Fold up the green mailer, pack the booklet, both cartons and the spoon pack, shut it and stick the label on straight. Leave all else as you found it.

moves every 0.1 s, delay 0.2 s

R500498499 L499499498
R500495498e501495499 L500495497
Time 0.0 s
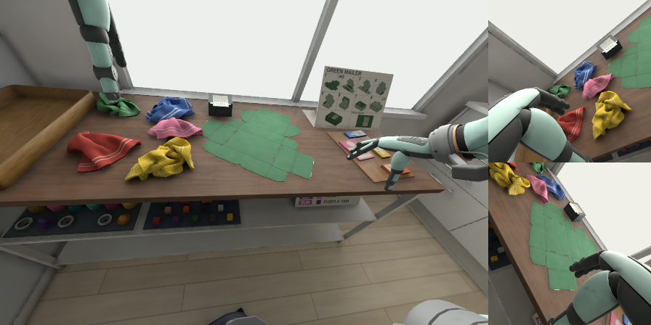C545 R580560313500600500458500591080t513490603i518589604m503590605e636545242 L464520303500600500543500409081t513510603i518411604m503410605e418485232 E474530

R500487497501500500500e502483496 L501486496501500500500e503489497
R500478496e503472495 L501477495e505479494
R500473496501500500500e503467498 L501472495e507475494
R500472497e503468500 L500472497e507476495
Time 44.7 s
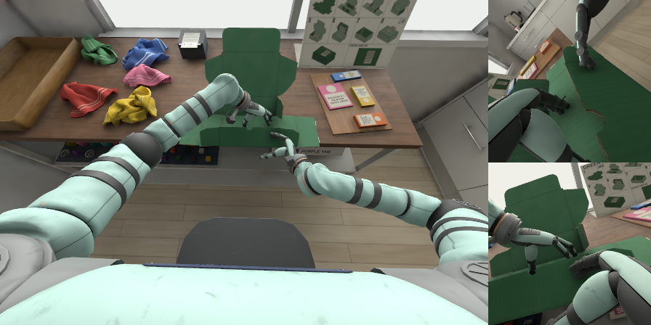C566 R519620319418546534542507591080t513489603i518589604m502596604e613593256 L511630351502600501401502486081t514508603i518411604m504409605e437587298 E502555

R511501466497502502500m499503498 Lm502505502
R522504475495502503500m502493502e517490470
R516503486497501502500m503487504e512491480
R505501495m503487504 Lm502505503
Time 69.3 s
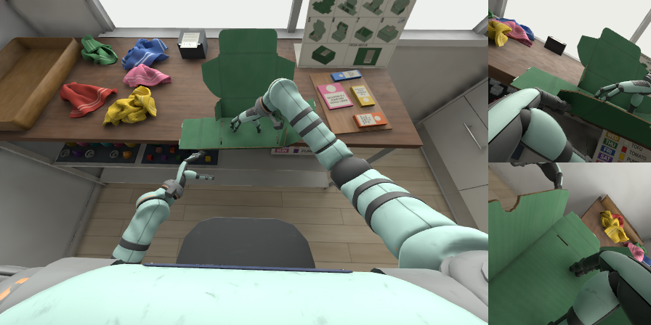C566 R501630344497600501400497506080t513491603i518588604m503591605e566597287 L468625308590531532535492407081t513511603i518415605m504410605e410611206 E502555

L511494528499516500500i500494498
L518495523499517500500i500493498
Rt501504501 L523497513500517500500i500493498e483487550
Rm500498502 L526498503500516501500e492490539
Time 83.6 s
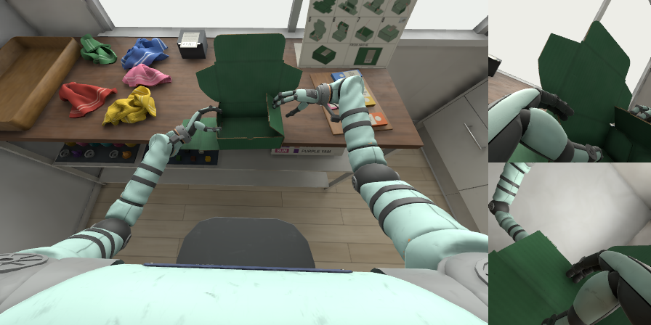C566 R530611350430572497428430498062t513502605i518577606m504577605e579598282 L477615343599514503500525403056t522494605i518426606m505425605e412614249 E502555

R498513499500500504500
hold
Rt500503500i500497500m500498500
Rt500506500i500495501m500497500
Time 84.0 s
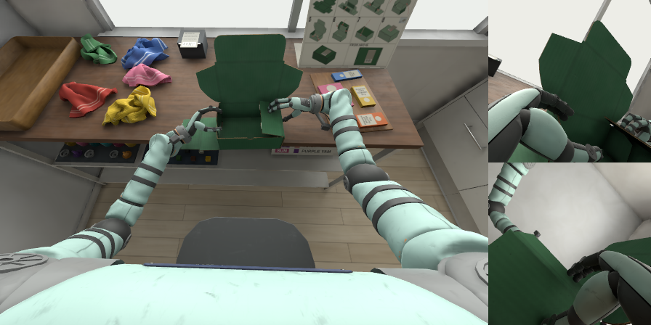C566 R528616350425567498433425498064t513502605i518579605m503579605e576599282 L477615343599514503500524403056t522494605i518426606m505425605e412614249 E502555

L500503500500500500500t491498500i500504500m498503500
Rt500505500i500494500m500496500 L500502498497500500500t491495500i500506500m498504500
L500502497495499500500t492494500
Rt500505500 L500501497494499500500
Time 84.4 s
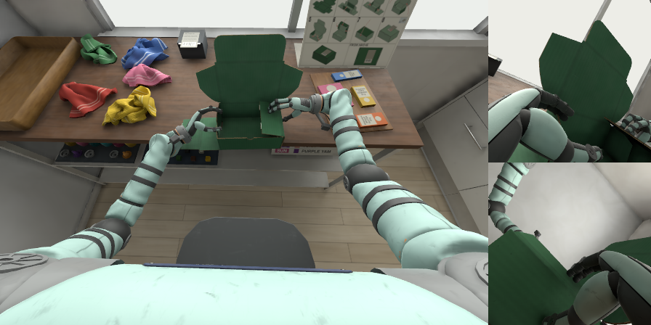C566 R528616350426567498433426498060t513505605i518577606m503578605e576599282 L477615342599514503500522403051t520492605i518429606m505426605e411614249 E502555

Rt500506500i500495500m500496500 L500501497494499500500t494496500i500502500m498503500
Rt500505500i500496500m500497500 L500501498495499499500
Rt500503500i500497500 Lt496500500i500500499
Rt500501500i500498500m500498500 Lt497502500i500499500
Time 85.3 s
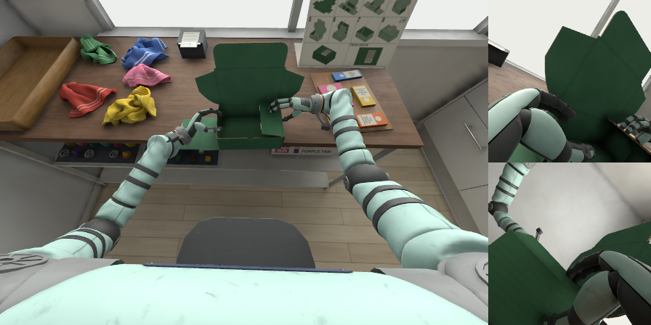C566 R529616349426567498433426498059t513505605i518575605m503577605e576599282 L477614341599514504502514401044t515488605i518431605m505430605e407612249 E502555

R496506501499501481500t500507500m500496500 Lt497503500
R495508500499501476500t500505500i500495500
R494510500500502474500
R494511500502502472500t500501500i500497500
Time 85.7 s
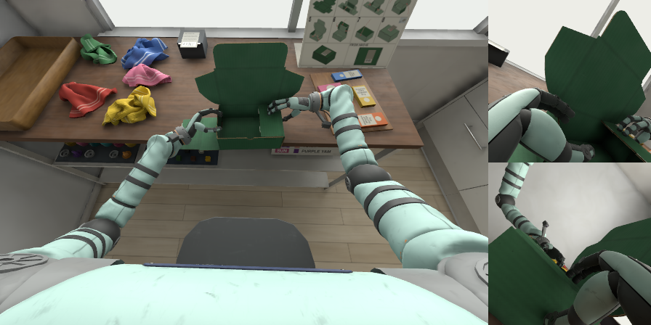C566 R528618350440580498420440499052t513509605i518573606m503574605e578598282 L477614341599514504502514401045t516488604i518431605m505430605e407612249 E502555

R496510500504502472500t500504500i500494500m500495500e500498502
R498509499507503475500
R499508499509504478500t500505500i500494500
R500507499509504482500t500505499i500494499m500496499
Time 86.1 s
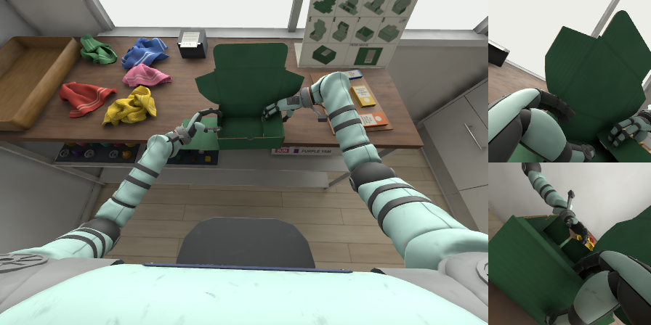C566 R527624350477597503403477501046t513512605i518570606m503571605e579598282 L477614341599514504502514401045t516488604i518431605m505430605e407612249 E502555

R501506498509504486500t500505499m500496499
R502504499507504491500t500505499i500495499m500496499
R502502499505503496500i500495500m500497500
R502502499503501499500t500503500m500497500
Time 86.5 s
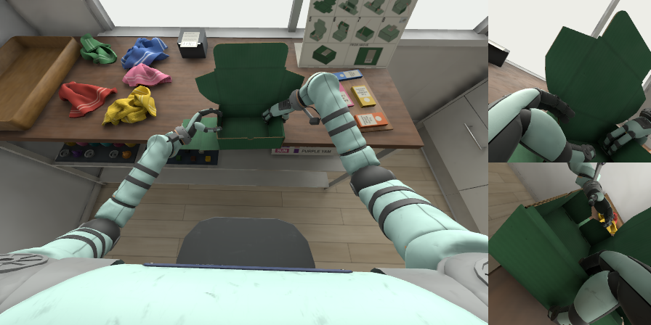C566 R528627350502598518400501506035t513517604i518565605m503566605e581600280 L477614341599514504502514401045t516488604i518431605m505430605e407612249 E502555

R502501499501500501500t500503500
R502500500500498506500t500503500i500497500m500497500
R502498500500497511500t500503500i500496500
R503497499500497514500t500504499i500495499m500497500
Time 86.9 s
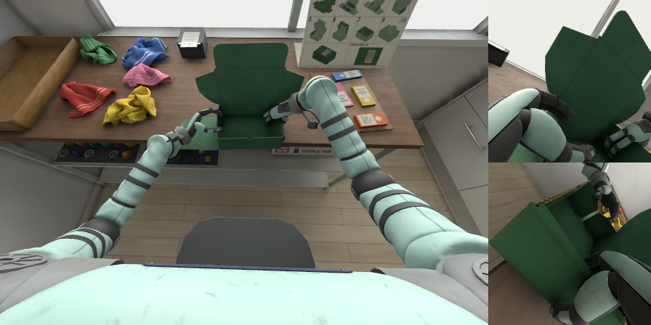C566 R529628350503598521400501507029t513521604i518562605m503563604e581601278 L477614341599514504502514401045t516488604i518431605m505430605e407612249 E502555

R504497499499497515500t500506499i499494499m500497500
R505497499499497515500t500507499i499493499m500496500
R505498499500497515500t501508498
R504499499502498509500t501508498i500493499m500496499
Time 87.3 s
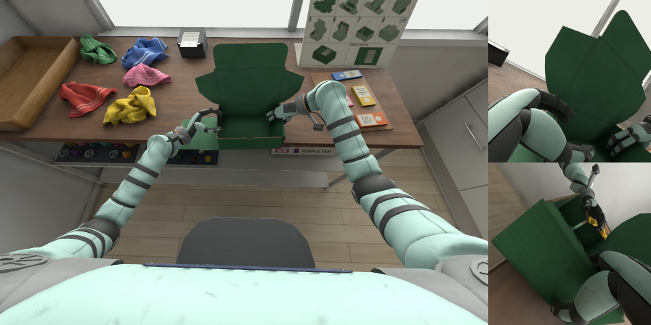C566 R530627350478596519403477502022t513524603i517558605m503560605e582603275 L477614341599514504502514401045t516488604i518431605m505430605e407612249 E502555

R503500499504500502500t501509498i500492498m500496499
R502500498508502495500t501509498i500492498m500496499
R501500497511503491500t501509497i500493498m500496499
R500499498508502493500t500510497i500493498m500496499
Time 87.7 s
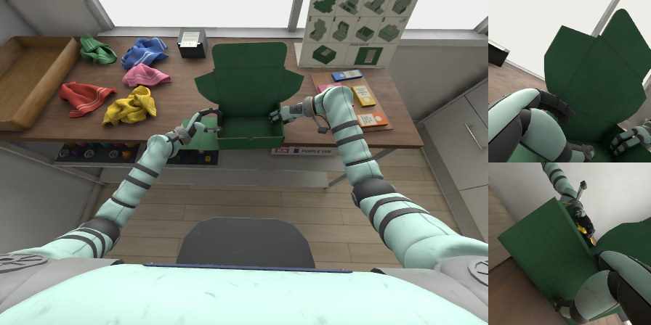C566 R531627350474593526404473500012t513529603i517553604m503555604e582605272 L477614341599514504502514401045t516488604i518431605m505430605e407612249 E502555

R500499499t500510497i500493498m500496499
Rt500510497i500493498e496502499
Rt500512496i499492498m500496500
Rt500513495i499491497m500496499 L499502499
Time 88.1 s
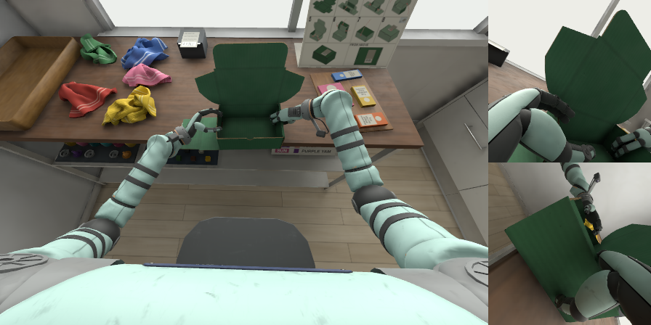C566 R531627350480592533402479500006t514532602i518550603m503552603e582606270 L477614341599514504502514401045t516488604i518431605m505430605e407612249 E502555

R499498499502500499500t501514494i499490497m500495499
R498496497510502495500t501516493i500489496m500494498
R498494495519505491500t501514495i500491497m500495499
R498493494525505493500t500511496i500493498m501496499
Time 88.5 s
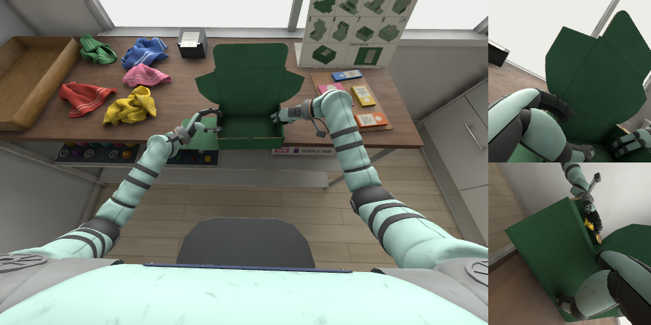C566 R531627349482592535402480500005t514532603i517549604m503551604e582608268 L477614341599514504502514401045t516488604i518431605m505430605e407612249 E502555

R499496495526502497500t499510497i499494498m501497499
R500502498518500500500t498510497i500497499m500499499
R500507499508499501500t497509496
R500511499503498501500t496509497i500499500
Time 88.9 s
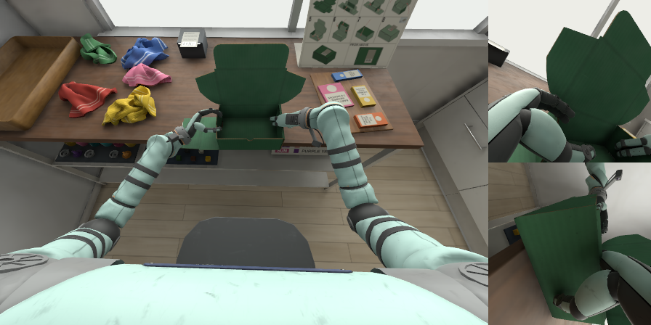C566 R531625349490576565401487500006t515530604i518547604m504549604e580614257 L477614341599514504502514401045t516488604i518431605m505430605e407612249 E502555

R501513500t499510497i499497499
R501513500504498501500t499510497
hold
Ri500498499
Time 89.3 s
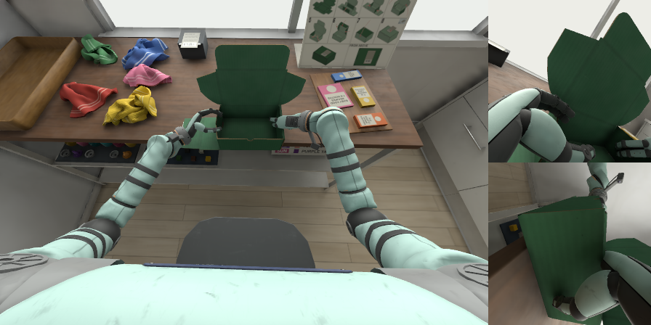C566 R531626349489577563401486500007t514529604i517547604m503549603e581614259 L477615342599514504502514401045t516488604i518431605m505430605e408612250 E502555

Rt499509497
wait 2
R503505498506498502500t500505499i500499500e495506488 L501501501500500500500
R503500495506498503500t500501500i500500501 L501501501501500500500
R503499496t500499500i500501500m500501500 L501501501
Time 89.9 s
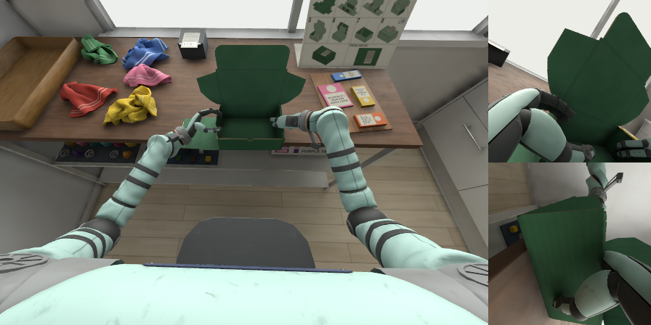C566 R531625349489577562401486500007t514528604i517547604m503549603e580614258 L477614342599514504502514401046t516488604i518431605m505430605e408612250 E502555

Rt500499500i500502500m500502500 L501500500501500501500
hold
Ri500501500m500501500
Rt499501499
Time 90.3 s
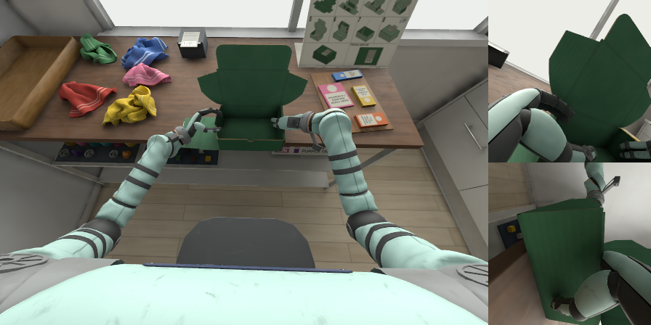C566 R532625347487575565401484499011t515525605i517549604m503550603e580615255 L477614341599514504502516401047t517490604i518431605m504431605e408612249 E502555

hold
R502502498502499501500t498501500i501501501m500501502 L501501499
R503505496502499502500t498500500i501499501m500498502
R505508495502499503500i500498501
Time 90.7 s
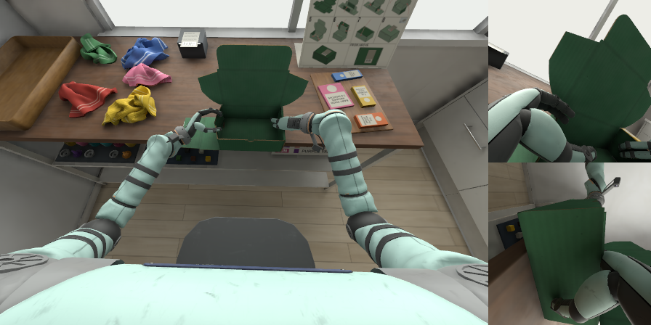C566 R532625347487575565401484499013t514525604i517550604m503551604e580615255 L477614341599514504502516401047t516490604i518431605m504430605e408612249 E502555

R505510496502499503500i500496500m500495500
R504513497i500495500m500494500
R504514499i500495500
R504514499i500495500m500495500
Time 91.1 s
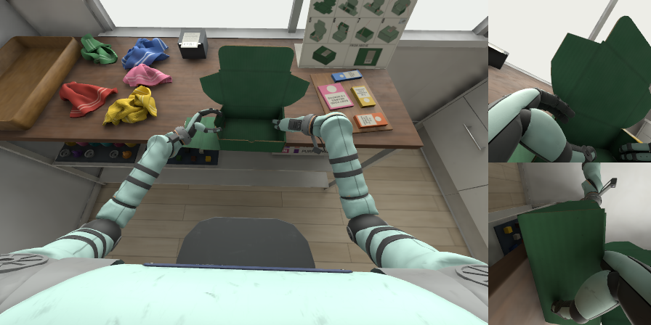C566 R532625347485575564402481500011t512523605i518546605m503547605e581615254 L477614341599514504502516401047t516490604i518431605m504429605e408612249 E502555

Rt501505499i500499499m500500499
Rt501507498i500499498m500500498
hold
Rt501508498i499497499m500498499
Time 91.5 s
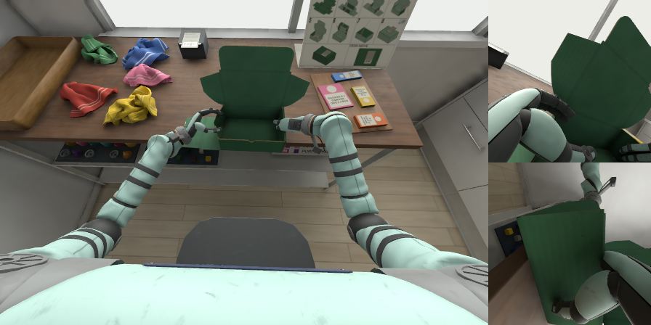C566 R533626347485577563402481500007t512524604i518544605m503545605e582615255 L477614342599514504502516401047t516490604i518431605m504429605e408612250 E502555

hold
Rt502508499
Rt501506499i500498499
R503507498506500499500t500502500i500499500m500499500 L501500501501500500500
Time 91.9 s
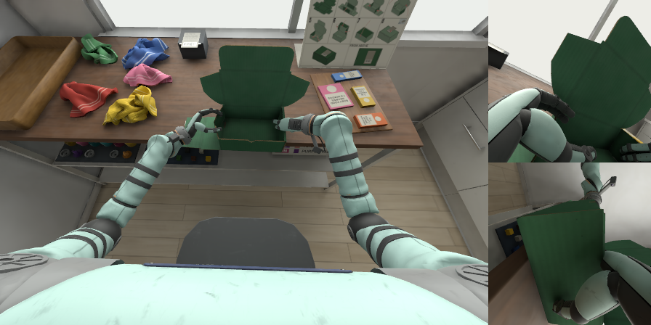C566 R533626347486577563402481501007t511525604i517544605m503545605e582615255 L477614342599514504502516401047t516490604i518431605m504429605e408612250 E502555

R503502496506502498500t500499500i500501500m500501500 L501500501503500500500
R503499497t500498500i500501500m500501500 L501499500503500500500
R502498498t500497499i500502499m500502499 L501499499503500500500
R501498499t500497499i500502499m500502499 L500499499
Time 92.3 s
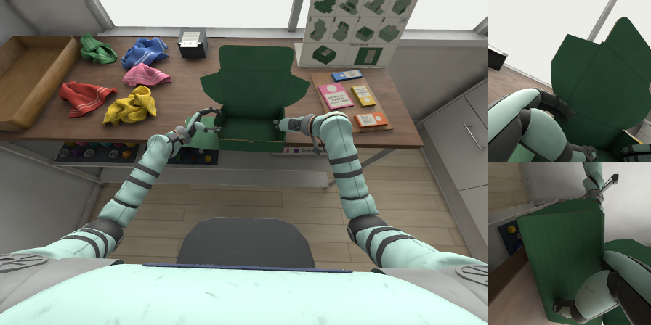C566 R533625345489576564401483503010t511524604i517546605m503547605e581615253 L477614341599514504501519402048t517490604i518431605m503430605e409613248 E502555

Rt500497500i500503500m500503500
Rt500499500i500504500m500504500
Rt501502501i500507501m500506501
hold
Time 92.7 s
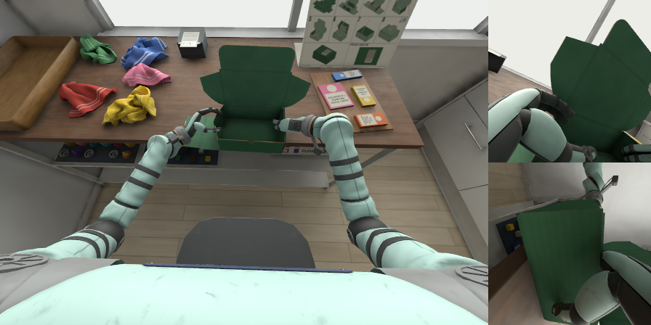C566 R533624345489574566401483502015t511521604i517548605m503550605e581616252 L477614341599514504501520402048t516490604i518431605m503430605e409613248 E502555

hold
Rm501501500 L500498499
L500496499
L500494500t497501500i500499500
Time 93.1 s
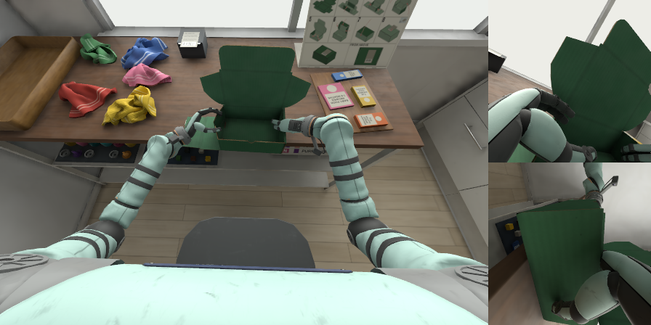C566 R533624345488574566401483502018t512523605i517554605m503554605e581616251 L477613341599514504501520402048t515490604i518431605m503430605e409613248 E502555

L501494500
L501496499
hold
hold
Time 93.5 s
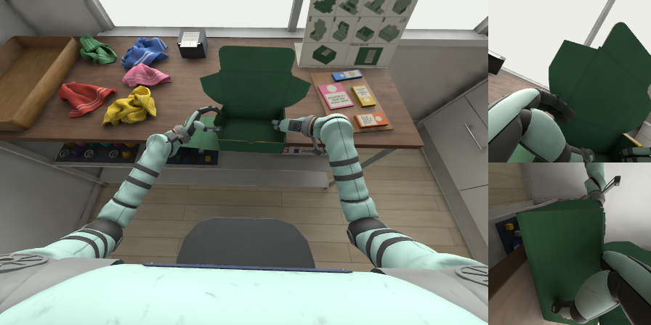C566 R533624345488574566401483502018t512523605i517554605m504554605e581616251 L477612341599514504501520402049t513491604i518430605m503430605e408613248 E502555

hold
hold
L500498499
L500498498
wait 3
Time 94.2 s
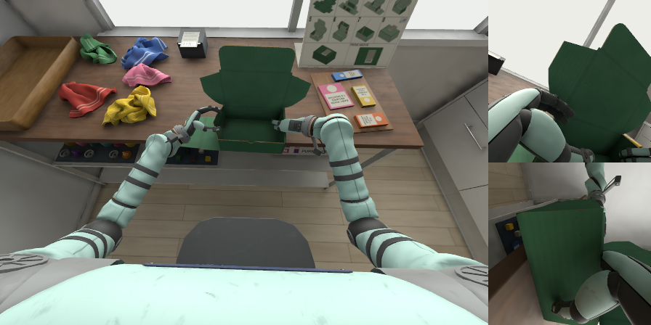C566 R533624345488574566401483502018t512523605i517554605m504554605e581616251 L477612340599514504501520402049t513491604i518430605m503430605e408613248 E502555

L502490499503503504500t500506500i500495500m500495500
L504482499506507509500t500511500i500489500m500489500
L506483500511513516500t500516500i500485500m500484500
L509487500515519521500t500515499i500486499m500485500
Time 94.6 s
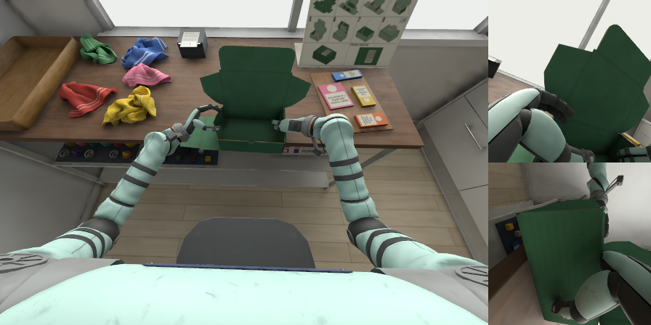C566 R533624345488574566401483502018t512523605i517554605m504554605e581616251 L478608340598520500495524403058t512496605i518425605m503425605e405610251 E502555

L510489500517521524500
L510489499517521525500
L512490499517521526500
L515492499518521526500
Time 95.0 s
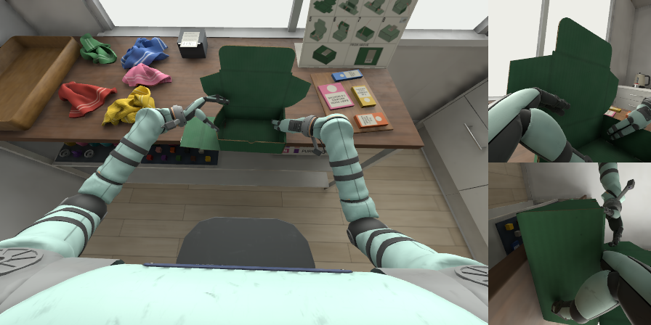C566 R533624345488574566401483502018t512523605i517554605m504554605e581616251 L482604340578559481452538421081t512510603i518411604m503411605e399600266 E502555

L518496499518521525500
L520499498517521525500
L522501498517521525500
L524503499517521525500
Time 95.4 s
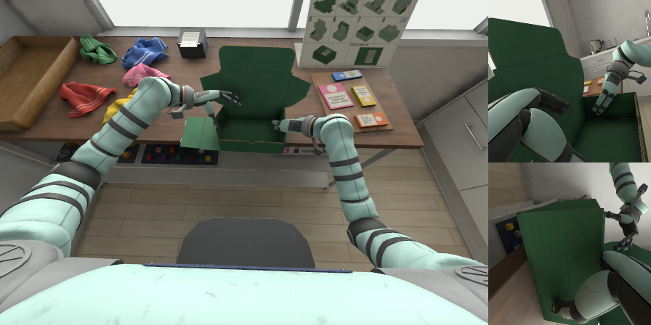C566 R533624345488574566401483502018t512523605i517554605m504554605e581616251 L489605339542589481417529453081t512510603i518411604m503411605e402588283 E502555

L524505498517520525500
L522508498515518522500
L516517498511513515500
L509527498506507509500
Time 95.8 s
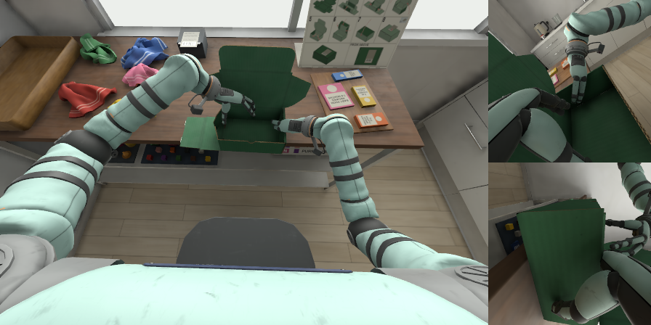C566 R533624345488574566401483502018t512523605i517554605m504554605e580616251 L497609340506600496401505484081t512510603i518411604m503411605e413578296 E502555

R501500502 L503534499503503504500
R502500505 L500537499
R503500508 L500531499
R503500510 L500523499
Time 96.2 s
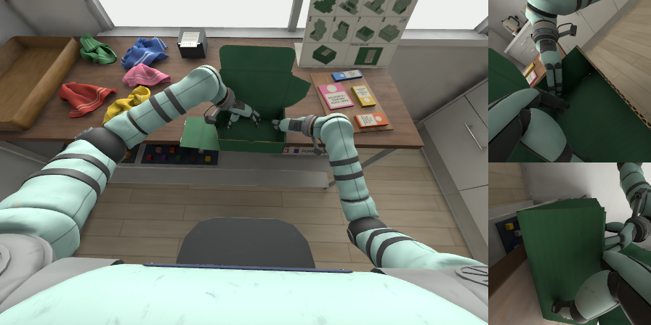C566 R533624346488574566401483502018t512523605i517554605m504554605e581615252 L498625340500600500401500488081t512510603i518411604m503411605e418584295 E502555

R502500511 L500517499
R501500510 L500513499
R501500509 L499511499
R501500508 Lm501500501
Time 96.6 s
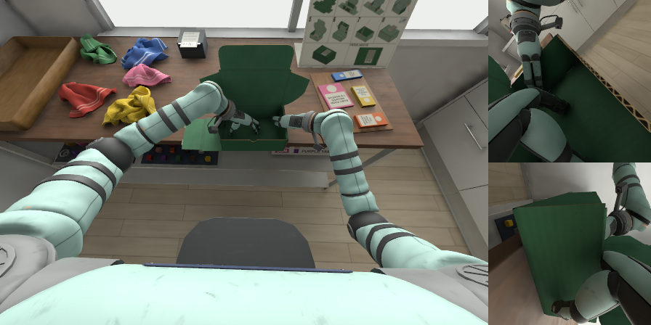C566 R534624351488574567401483501018t512523605i517554605m504554605e581614257 L499630340502600501401502488081t512510603i518411604m503410604e419588293 E502555

R501501507e495500505 Lt501500500m501500502
R501500505
R501500503
hold
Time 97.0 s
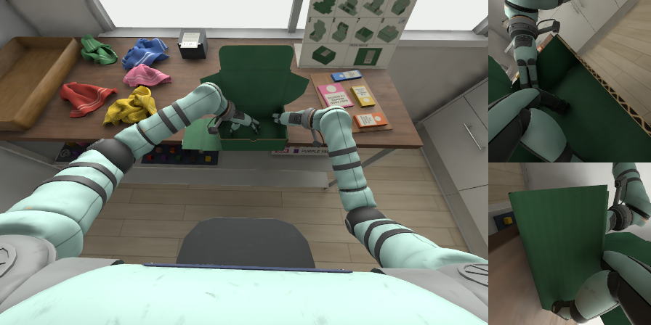C566 R534624353488574567401483501018t512523605i517554605m504554605e579614259 L499630341502600501401503488081t513511603i518411604m503410604e419588294 E502555

hold
Lt501499500m500500502
hold
Lm500500503
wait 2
Lt501498500
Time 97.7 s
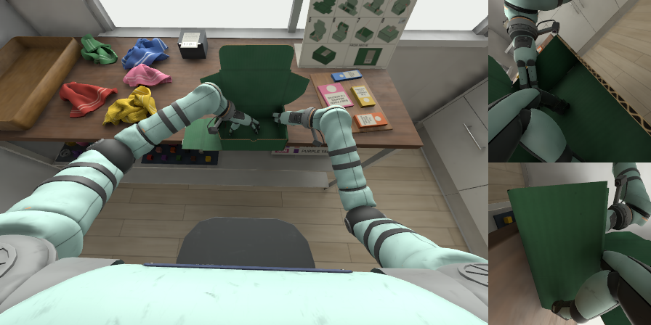C566 R534624354488574567401483502018t512523605i517554605m504554605e580614259 L499630341503600502401503488081t513511603i518411604m504410605e419588293 E502555

hold
Lt501497501
Lt501496501
Lt501494502
Lt501493502
